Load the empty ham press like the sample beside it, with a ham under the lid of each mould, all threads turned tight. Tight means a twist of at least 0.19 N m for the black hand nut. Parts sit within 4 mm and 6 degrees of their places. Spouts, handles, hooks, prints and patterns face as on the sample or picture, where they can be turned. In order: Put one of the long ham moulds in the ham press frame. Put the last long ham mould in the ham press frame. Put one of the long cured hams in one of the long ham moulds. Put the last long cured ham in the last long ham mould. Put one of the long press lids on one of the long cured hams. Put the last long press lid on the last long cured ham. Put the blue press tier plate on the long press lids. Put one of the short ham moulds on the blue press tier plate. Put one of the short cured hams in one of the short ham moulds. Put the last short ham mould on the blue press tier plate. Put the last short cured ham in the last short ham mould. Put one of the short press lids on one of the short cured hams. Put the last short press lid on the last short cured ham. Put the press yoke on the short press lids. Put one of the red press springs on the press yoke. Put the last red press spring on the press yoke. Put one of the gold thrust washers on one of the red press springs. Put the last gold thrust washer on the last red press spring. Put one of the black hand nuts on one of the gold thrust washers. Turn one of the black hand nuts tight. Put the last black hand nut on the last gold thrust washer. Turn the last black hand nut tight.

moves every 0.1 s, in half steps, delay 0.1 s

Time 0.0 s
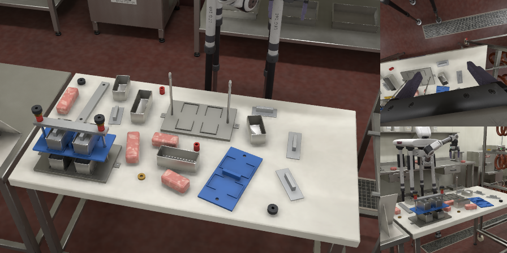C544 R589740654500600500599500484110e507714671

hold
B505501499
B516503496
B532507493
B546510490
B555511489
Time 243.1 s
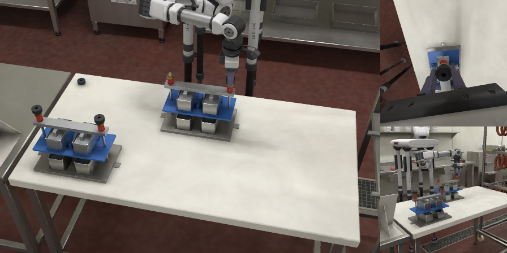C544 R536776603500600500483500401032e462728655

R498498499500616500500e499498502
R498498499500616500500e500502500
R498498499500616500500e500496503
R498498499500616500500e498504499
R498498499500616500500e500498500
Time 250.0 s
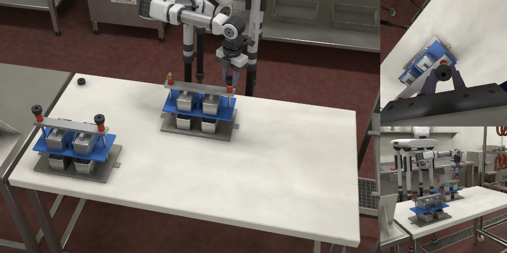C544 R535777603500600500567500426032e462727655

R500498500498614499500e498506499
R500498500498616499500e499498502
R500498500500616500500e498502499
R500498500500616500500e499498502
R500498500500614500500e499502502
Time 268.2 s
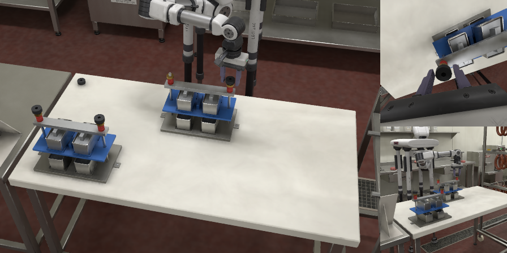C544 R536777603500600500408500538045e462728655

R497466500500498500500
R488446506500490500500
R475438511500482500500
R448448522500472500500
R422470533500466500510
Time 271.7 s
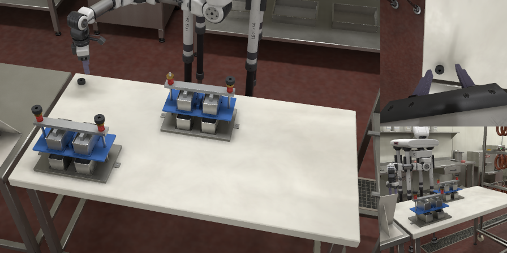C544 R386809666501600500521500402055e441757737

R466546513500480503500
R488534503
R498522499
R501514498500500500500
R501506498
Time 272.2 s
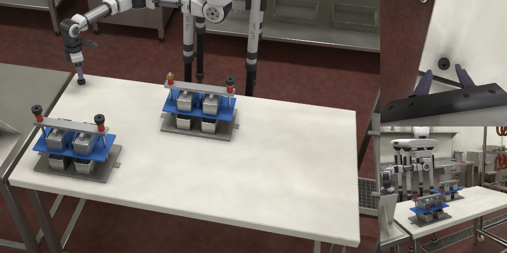C544 R377819670500600500535500407055e440762735

R501502498
hold
hold
R500508500500508500500
R500514500500514500500
R500518500500522500500
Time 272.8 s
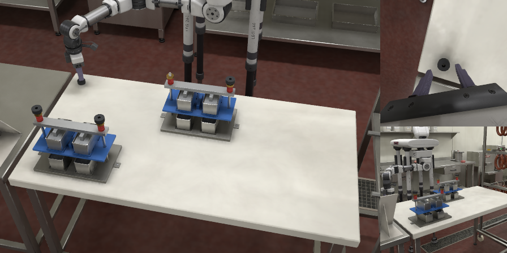C544 R377821669500600500534500406055e440763735

R501520498500528500500
R501522498499526502500
R501522498499520502500
R500520500
R500520500500504500500
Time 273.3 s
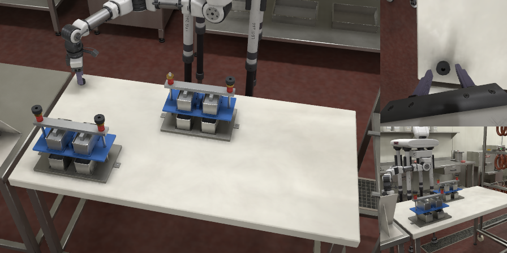C544 R377825669500600499515499401055e440766735

R500520500
R500520500
R500514500
R500508500
hold
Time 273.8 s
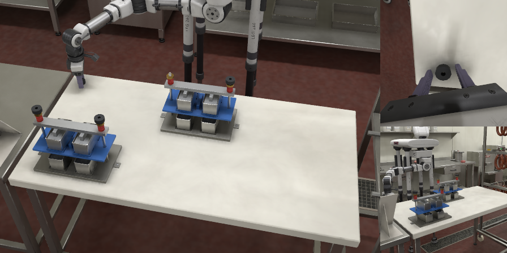C544 R377831669500600499512499401055e440768735

R500502500
R500500500500500500467
hold
hold
hold
hold
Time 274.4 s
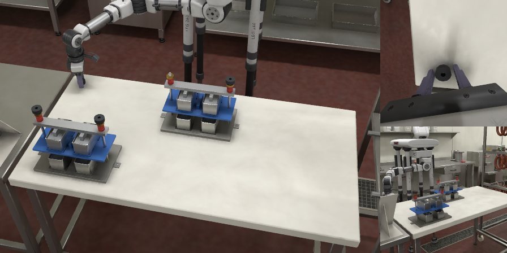C544 R377831669500600499512499401046e440768735

hold
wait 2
R501486498
R505468496500498500500
R521444488500494500500
R542430476500490500500
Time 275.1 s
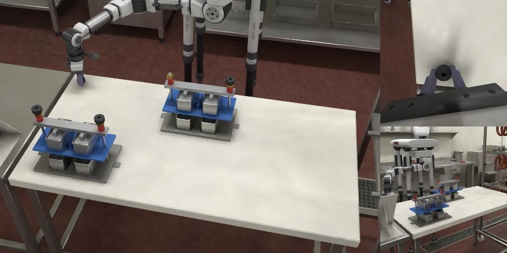C544 R378828669500600499513499401033e440767735

R560424464500490500500
R572428458500490497500e503470507
R574432455500488497500e500478500
R577438454501488498500e499476494
R581440452500488500500
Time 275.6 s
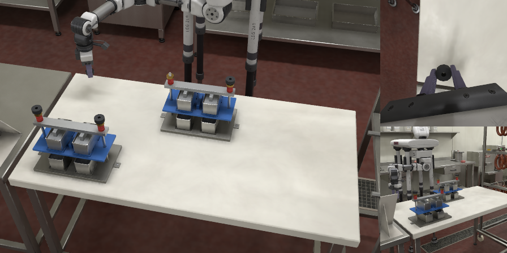C544 R393810660500600499522499402033e440759737

R584444452500488500500
R582442451500488497500
R582444451500488497500
R582444451500488500500
R583446449500488500500
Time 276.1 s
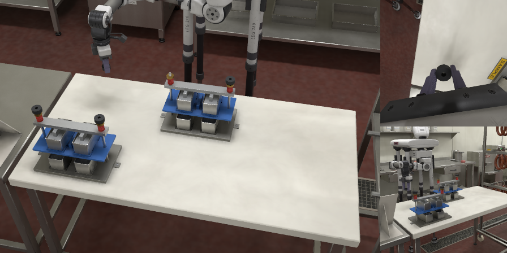C544 R414795648500600499532500405033e440751734

R584448452501488498500e502440467
R584448452500488497500e504436464
R584448452500488500500e503450458
R586450449498488499500e501466451
R585450447500488500500
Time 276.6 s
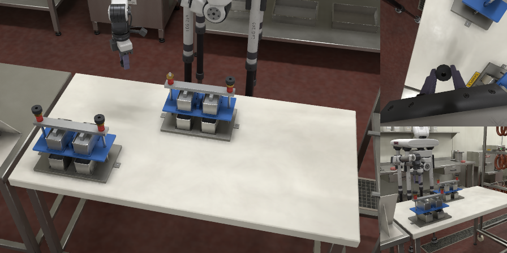C544 R436781636500600500542500409033e440738724

R585450450500488500500
R585454450500488500500
R586456449500488497500
R587458447500488497500
R586462449500490500500e511482427
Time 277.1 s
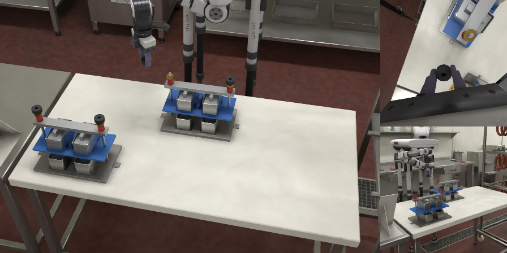C544 R459769623500600500552500415033e441730709

R576478456500490500500
R559496466500492500500
R534512480
R515522493498498499500
R503522500
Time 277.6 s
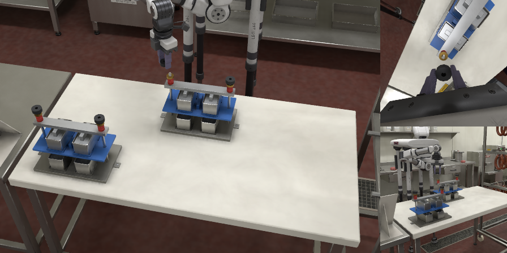C544 R476765613500600500558500419033e444727694

R497514500
R498508499
R500506500
hold
hold
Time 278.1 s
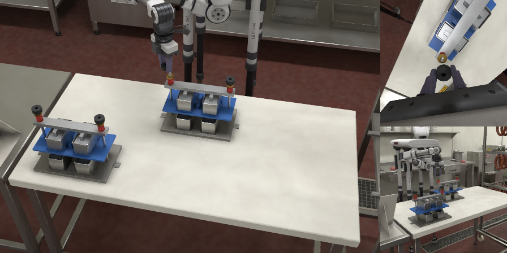C544 R476769613501600500559499419033e443729695

hold
R507508505
R515516510502500501500
R518520513
R516520512
R511516508
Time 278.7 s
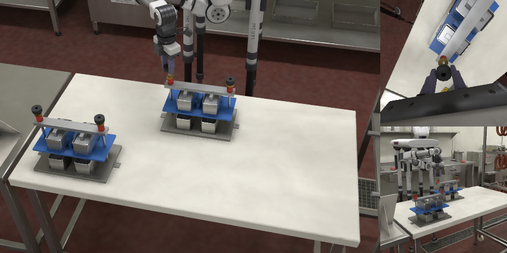C544 R479771614500600500558500419033e443729695

R505510503
R500512500
R500516500
R500512500
R500512500
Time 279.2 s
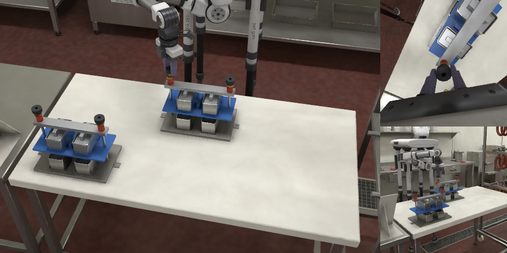C544 R480775615500600500558500419033e442731696

hold
hold
hold
R502502501500524500500
R502502501500554500500
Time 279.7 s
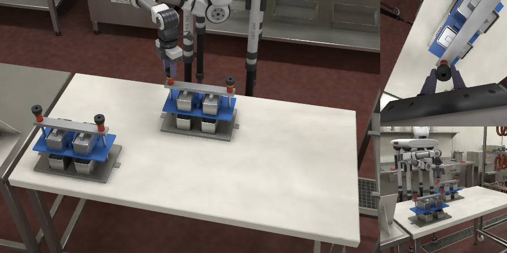C544 R480776615500600500558500419032e442731696

R502502501500582500500
R502502501500600500500e505488503
R502502501500610500500e502496501
R502502501500614500500e498504499
R502502501500614500500e502496501
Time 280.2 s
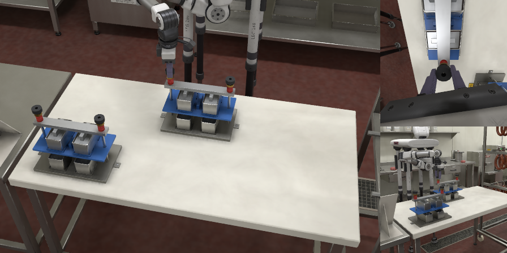C544 R480776615500600500491500400032e443728697

R502502501502614501500e498504499
R502502504502614501500
R502502504500612500500e501500498
R502502504502612501500e502494501
R502502504502612501500e500504497
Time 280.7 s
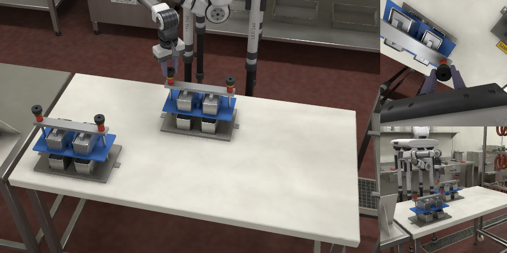C544 R480776615500600500411500455032e443727697

R502502504500614500500e502494504
R503502502500614500500e498504499
R503500502502614501500e500502497
R503500502500608500500e496512495
R503500502500584500500
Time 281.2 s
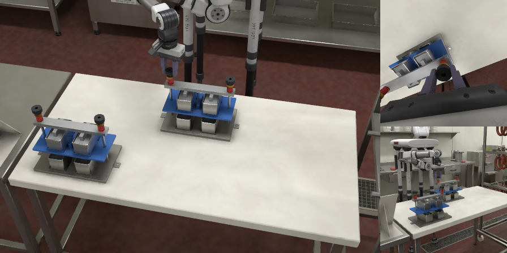C544 R479776615500600500414500551032e443727697

R503500502501556498500
R503500502501542498500
R503500502500538500500e503492502
R503500502500538500500e498508496
R503500502501542498500e495516494
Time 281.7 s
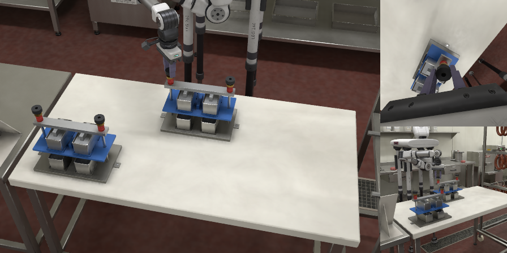C544 R479776615500600500452500588032e444726698

R503500502501566498500
R503500502500594500500e500500500
R503500502500610500500e502496501
R503500502501612498500e500500500
R503500502500604500500e500500500
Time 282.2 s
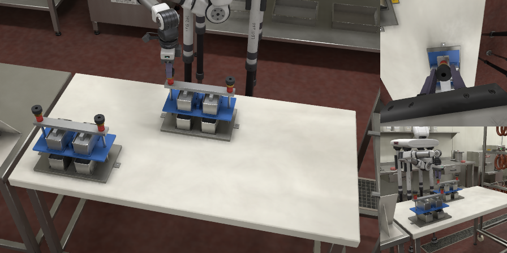C544 R479776615499600500507500600032e443727697

R503500502500588500511
R504500501500554500500
R504500501500522500500
hold
R499500502500498500500
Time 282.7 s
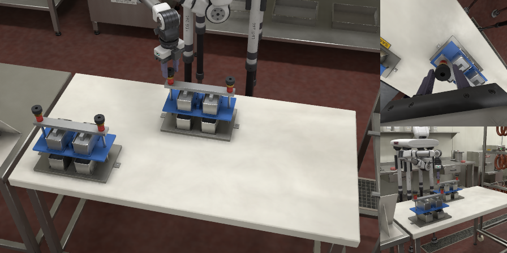C544 R480776615499600500570500571043e444725698

R499500502500484500500
R500502500500464500500
R501502498501430498500
R501502498501400498500
R500500500500386500500e485548487
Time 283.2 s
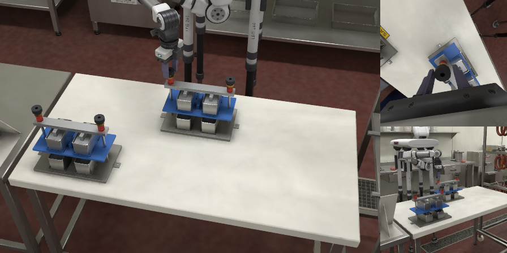C544 R480776615500600500550500587043e443728697

R500500500500384500500
R500500500500384500500e493524493
R500500500500384500500e497508498
R500500500500384500500e497506500
R500500500500382500500e500500500
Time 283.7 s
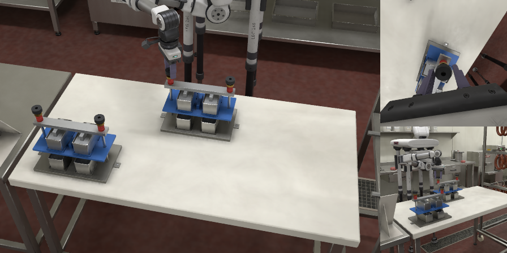C544 R480776615500600500451500587043e441736694

R500502500500382500500e500502500
R500500500500384500500e500496503
R500500500500384500500
R500500500500384500500e500496503
R500502500501382498500e500502500
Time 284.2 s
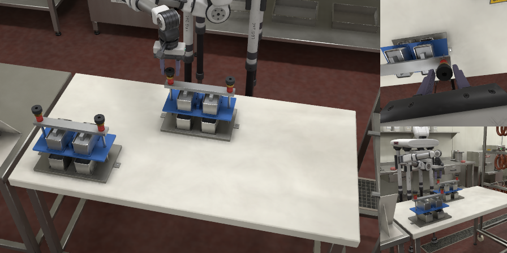C544 R480776615499600500401499512043e441737694

R500500500500382500500e502496501
R500500500500384500500e500500500
R500498500500384500500e500494503
R500500500501384498500e500500500
R500500500501382498500e498506499
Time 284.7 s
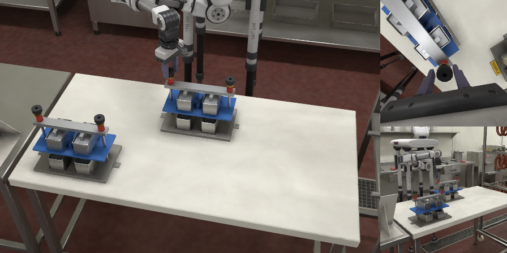C544 R480776615499600500449500414043e441736694

R500500500500382500500e500500500
R500500500500384500500e500500500
R500500500500384500500e502494501
R500500500500384500500
R500500500500384500500e501498498
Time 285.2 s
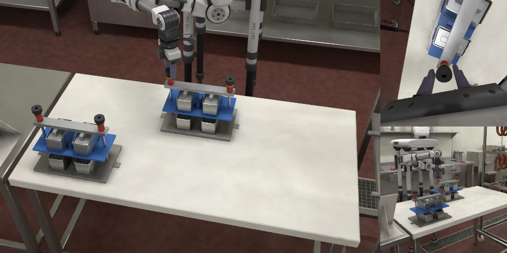C544 R480776615500600500549500413043e441736694

R500502500501384498500e500500500
R500500500500392500500
R500500500500408500500e500500500
R500500500500444500500e504484505
R499498502500478500500
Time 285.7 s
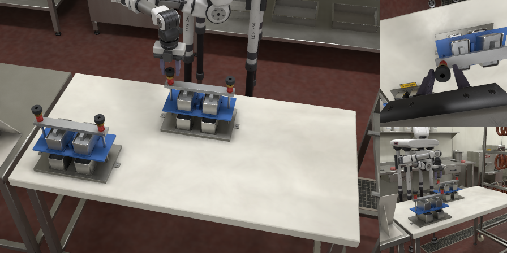C544 R480777615500600500600500490043e440738694

R500500500
R500500500500500500479
hold
R500500500
hold
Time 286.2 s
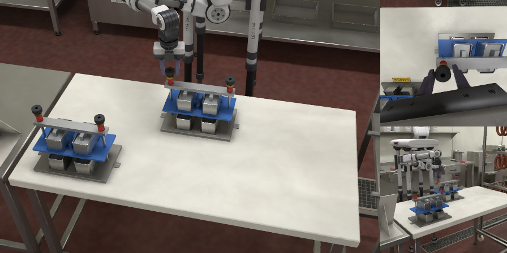C544 R480776615500600500600500500036e441736695

hold
hold
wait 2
R504500498500526500500
R504500498500554500500
R503500500500584500500
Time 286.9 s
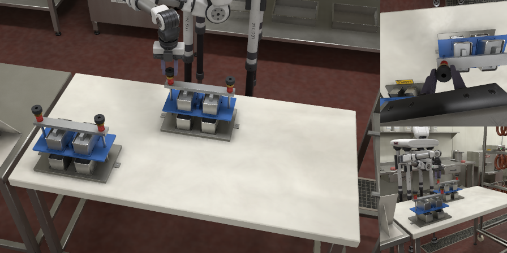C544 R480776615500600500599500488032e441735695

R503500500500604500500e513456512
R501500498500614500500
R501500498500616500500e505486503
R500500500500616500500e502498501
R500500500500616500500e498504499
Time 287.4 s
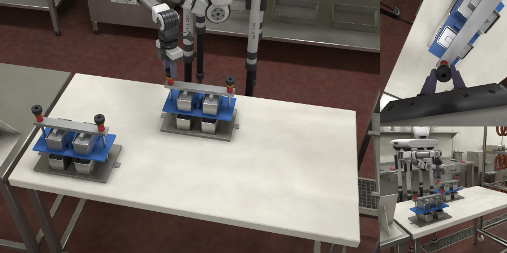C544 R480777615500600500549500413032e443727697

R500500500500616500500e502494501
R500500500500616500500e500500500
R499498502500616500500e502496501
R500498503500616500500e500502500
R500498503500616500500e497510498
